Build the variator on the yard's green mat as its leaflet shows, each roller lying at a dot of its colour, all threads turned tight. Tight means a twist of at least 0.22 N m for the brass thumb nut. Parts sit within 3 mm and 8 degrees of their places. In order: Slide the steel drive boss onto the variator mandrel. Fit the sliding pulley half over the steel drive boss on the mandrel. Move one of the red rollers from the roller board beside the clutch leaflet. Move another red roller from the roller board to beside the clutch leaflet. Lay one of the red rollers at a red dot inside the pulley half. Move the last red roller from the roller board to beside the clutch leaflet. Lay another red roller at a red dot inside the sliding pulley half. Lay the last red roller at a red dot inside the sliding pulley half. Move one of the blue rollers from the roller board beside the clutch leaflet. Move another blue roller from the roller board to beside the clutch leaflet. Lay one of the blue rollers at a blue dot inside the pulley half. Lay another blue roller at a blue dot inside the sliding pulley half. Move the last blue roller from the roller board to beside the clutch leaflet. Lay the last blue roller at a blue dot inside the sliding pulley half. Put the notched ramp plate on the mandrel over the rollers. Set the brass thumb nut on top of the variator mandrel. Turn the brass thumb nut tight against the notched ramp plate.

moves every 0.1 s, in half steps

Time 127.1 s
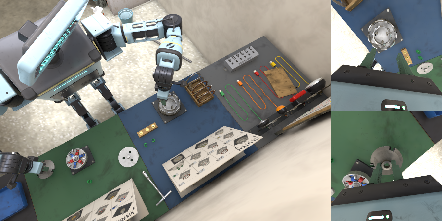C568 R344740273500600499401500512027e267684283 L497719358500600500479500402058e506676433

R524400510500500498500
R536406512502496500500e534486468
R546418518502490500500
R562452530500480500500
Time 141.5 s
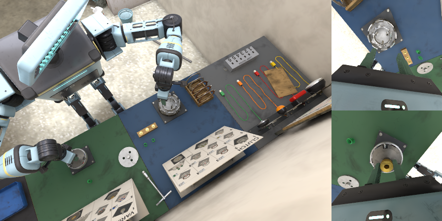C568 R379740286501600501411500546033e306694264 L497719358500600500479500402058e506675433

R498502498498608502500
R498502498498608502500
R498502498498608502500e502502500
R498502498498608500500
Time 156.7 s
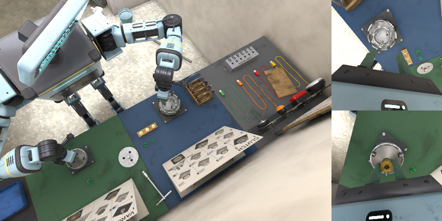C568 R379741286501600500594499467033e306698265 L497719358500600500479500402058e506675433

R498500500498608502500
R498500500500600502510
R498500500500562502500
hold
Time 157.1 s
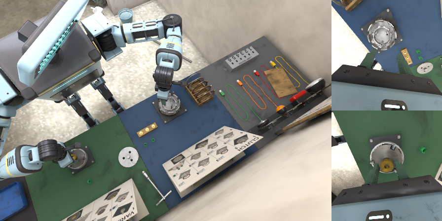C568 R379741286500600500560500420043e306700265 L497719358500600500479500402058e506675433

R502500500500504500500
R502500500500492500500
R500500500500454500500e500492498
R500500500502412500500
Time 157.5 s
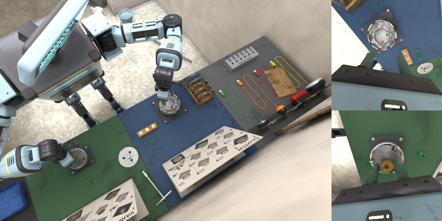C568 R379741286500600500578500437043e306699265 L497719358500600500479500402058e506676433

R500500500502394500500
R500500500500394500500
R500500500500394500500e498490498
R500500500500392500500
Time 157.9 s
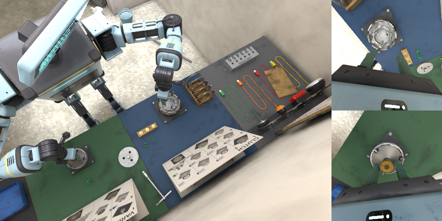C568 R379741286500600500599501514043e306698264 L497719358500600500479500402058e506675433

R500500500500392498500
R500500500502392498500
R500500500502392500500
R500500500500390500500e500490498
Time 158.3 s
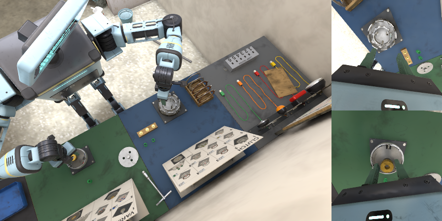C568 R379741286500600500556500583043e306697264 L497719358500600500479500402058e506675433

R500500500500392500500
R500500500500394500500
R500500500502392500500
R500500500502392500500
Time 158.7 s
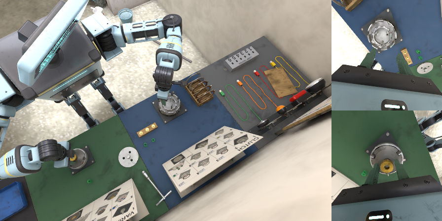C568 R379741286500600500477500597043e306696264 L497719358500600500479500402058e506675433

R500500500500392500500e498490498
R500500500500392500500
R500500500502392500500
R500500500502392500500
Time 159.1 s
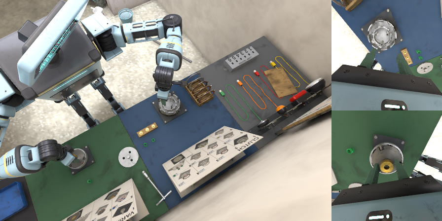C568 R379741286500600500413500549043e306694264 L497719358500600500479500402058e506675433

R500498500500392500500
R500498500500392500500
R500500500502392500500e498490498
R500502500502392500500
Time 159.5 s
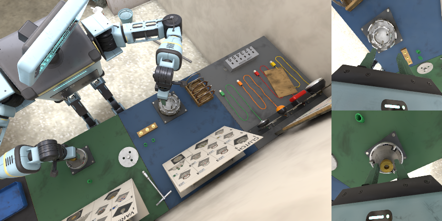C568 R379741286500600500405500469043e306693264 L497719358500600500479500402058e506675433

R500500500500392500500
R500500500500392500500
R500500500500394500500
R500500498502392500500e502492500
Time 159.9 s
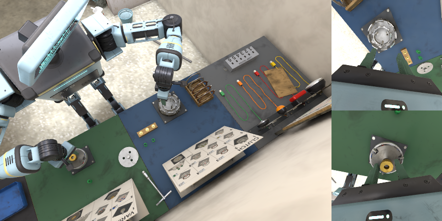C568 R379741286500600500458500409043e306693264 L497719358500600500479500402058e506676433

R500500500502392500500
R500500500500400500500
R500500500500438500500
R500500500500478500500
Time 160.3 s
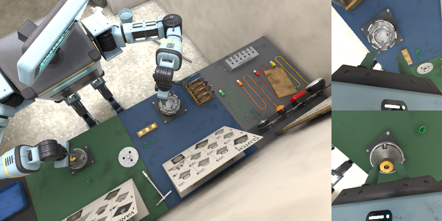C568 R379741286500600500516500401043e306692264 L497719358500600500479500402058e506675433

hold
hold
R500500500500500500460
R500500500500500500460
R500500500500500500463
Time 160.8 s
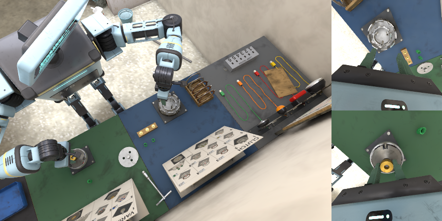C568 R379741286500600500516500401033e306692264 L497719358500600500479500402058e506675433

hold
R500500498500526500500
R500500498500570500500
R500500498498598500500e502500500
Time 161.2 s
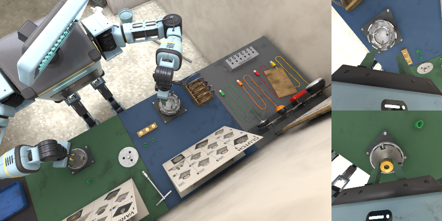C568 R379741286500600500492500400033e306693264 L497719359500600500479500402058e506675433

R500500498498608500500
R500500498498608500500
R500500498498610500500
R500500498498610500500e500498500
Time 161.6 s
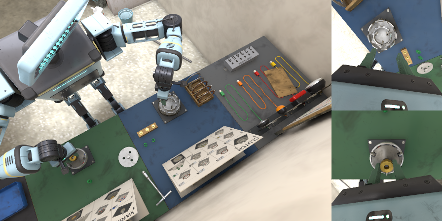C568 R379741286500600501421501438033e305694264 L497719358500600500479500402058e506675433

R500500498498608502500
R500500498498608502500
R500500498498610502500
R498500498498608502500
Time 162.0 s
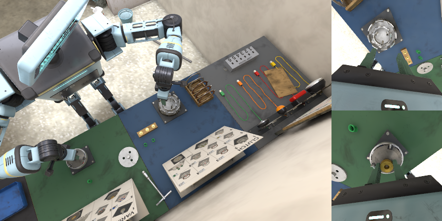C568 R379741286500600500401500516033e306694264 L497719358500600500479500402058e506675433

R498500498498608500500e500500500
R498500498500608500500
R498500498500608500500
R498500498498608502500
